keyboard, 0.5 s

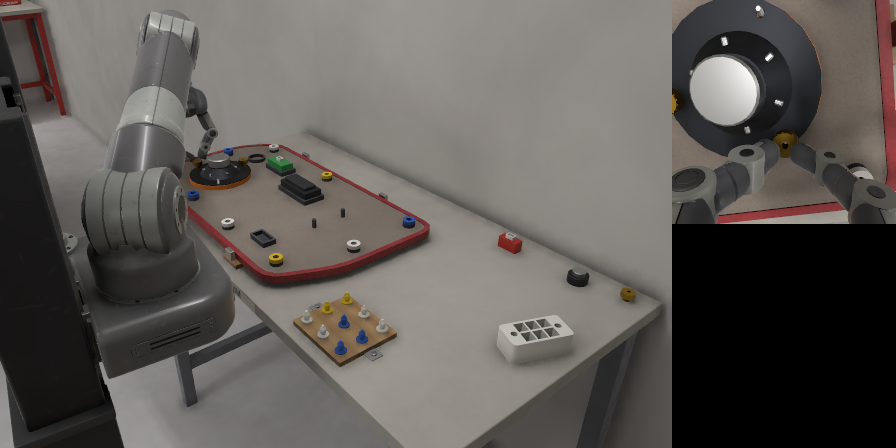R -384 570 1436, 9 100 -3, -92 7 -38, 8, tips 0 -16 176, 30 124 157, 0 15 179, -30 125 157. Base. Camera 1516, -1 48 87, 100 2 0

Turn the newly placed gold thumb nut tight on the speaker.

> f8 k2 q23 j1 x2 middle 0 -1 0
